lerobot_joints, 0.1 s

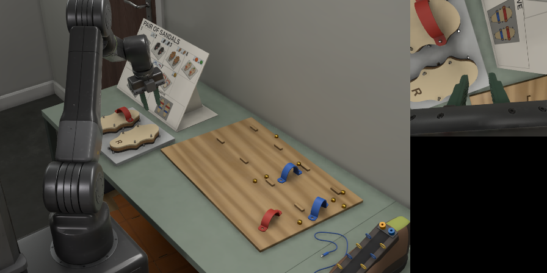R joints -50 55 65 -9 53 -24, 543 434 126, 17 1 -99, 97 -20 17, 34. Torso joints 496. Base. Camera -298 -968 1071, 50 66 -55, 79 -61 -1
{"j1.pos": -50.1, "j2.pos": 55.2, "j3.pos": 65.1, "j4.pos": -9.2, "j5.pos": 53.3, "j6.pos": -23.5, "grip.pos": 31, "t1.pos": 495.9, "forward.pos": 0.0, "left.pos": 0.0, "turn_left.pos": 0.0}

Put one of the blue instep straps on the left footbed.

{"j1.pos": -44.4, "j2.pos": 53.2, "j3.pos": 68.7, "j4.pos": -7.5, "j5.pos": 52.0, "j6.pos": -18.9, "grip.pos": 31, "t1.pos": 495.9, "forward.pos": -0.1, "left.pos": 0.2, "turn_left.pos": 0.0}
